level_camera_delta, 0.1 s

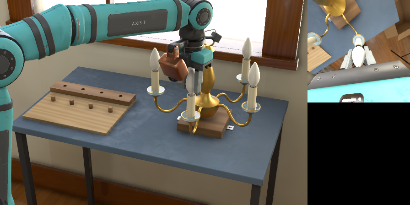R 100 688 1308, 0 100 0, 74 0 -68, 34. Base. Camera 912, -1 49 87, 100 1 0

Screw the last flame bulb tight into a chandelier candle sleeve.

R500501501500499500515 B500500500
